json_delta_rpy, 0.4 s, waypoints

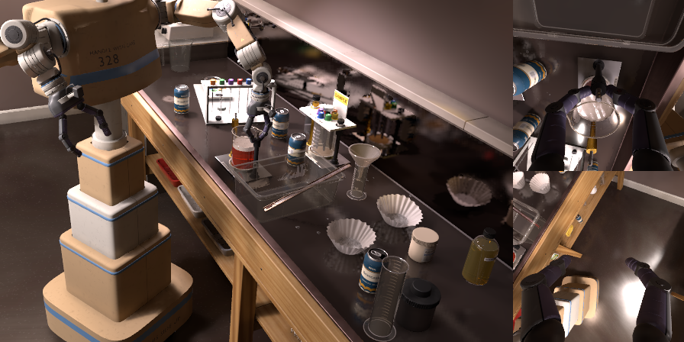R 415 -420 371, 54 17 -82, 3 -98 -18, 84, tips 0 -51 146, 0 50 146. L 509 219 169, 0 0 -100, -32 -95 0, 19, tips 0 18 146, 0 -17 146. Base. Camera 1450 -1269 1059, -46 73 -50, 82 56 7

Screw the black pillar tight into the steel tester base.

{"right": {"position": {"x": 0.0, "y": 0.0, "z": 0.1}, "thumb": {"thumb_x": 0.0, "thumb_y": 0.1, "thumb_z": 0.0}, "index": {"index_x": 0.0, "index_y": 0.2, "index_z": 0.0}}, "left": {"position": {"x": 0.8, "y": 1.2, "z": -0.3}, "rotation": {"roll": 0.1, "pitch": -0.1, "yaw": 0.5}, "grip": 0.18, "thumb": {"thumb_x": 0.0, "thumb_y": 3.6, "thumb_z": 0.1}, "index": {"index_x": 0.0, "index_y": -3.1, "index_z": 0.1}}, "base": {"forward": -0.1, "left": 0.0, "turn_left": 0.0}}
